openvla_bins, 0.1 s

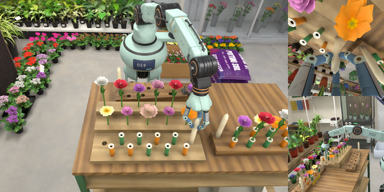R 212 116 867, 3 87 50, 100 -4 0, 16, tips 0 -17 147, 14 9 147, -13 7 146. Base. Camera 820, 3 -73 -69

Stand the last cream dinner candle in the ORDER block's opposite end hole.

128 122 123 128 128 128 2 128 128 128 128 128 128 128 128 128 128 128 128
